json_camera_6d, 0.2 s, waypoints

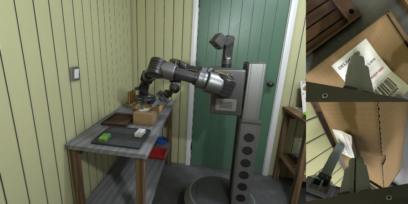R 4 27 1463, -76 65 10, 65 76 3, 0. L -83 44 1477, -11 76 64, 90 -20 39, 0. Base. Camera 522, 0 -97 -25
{"right": {"position": [0.004, 0.027, 1.463], "rotation": [0.054, -0.083, 0.995, 0.650, 0.759, 0.028], "gripper": 0.000}, "left": {"position": [-0.083, 0.044, 1.477], "rotation": [-0.426, -0.621, 0.657, 0.898, -0.204, 0.390], "gripper": 0.000}, "base": [0.000, 0.000, 0.000]}

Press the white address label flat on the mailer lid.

{"right": {"position": [0.004, 0.027, 1.463], "rotation": [0.054, -0.083, 0.995, 0.649, 0.760, 0.028], "gripper": 0.011}, "left": {"position": [-0.083, 0.048, 1.478], "rotation": [-0.427, -0.621, 0.657, 0.898, -0.203, 0.391], "gripper": 0.000}, "base": [0.000, 0.000, 0.000]}
